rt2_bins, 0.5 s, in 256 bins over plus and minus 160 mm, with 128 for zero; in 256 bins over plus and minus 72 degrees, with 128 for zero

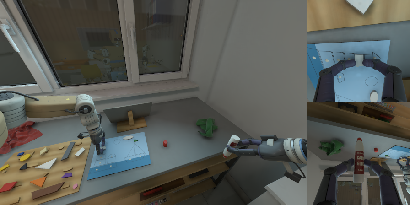R 440 -218 193, 50 48 -72, -68 73 1, 19, tips 0 -17 146, 0 18 146. L 398 398 10, 0 0 -100, 89 46 0, 14, tips 0 17 130, 0 -14 130. Base. Head 14 31. Camera 117 22 549, 83 21 -52, 25 -97 0

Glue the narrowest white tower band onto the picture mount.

0 128 128 128 128 128 128 248 128 128 128 128 128 128 128 129 127 128 128 128 213 128 133 129 128 122 130 128 128 128 128 128
